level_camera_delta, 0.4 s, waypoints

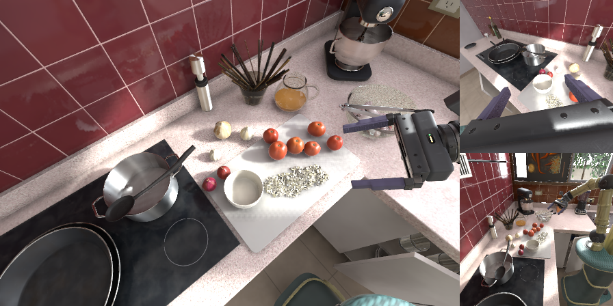R 217 356 204, -88 45 14, 12 -7 99, 110. Camera 1602, -5 85 52, 100 6 0

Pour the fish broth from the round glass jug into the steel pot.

R521542586497521499500
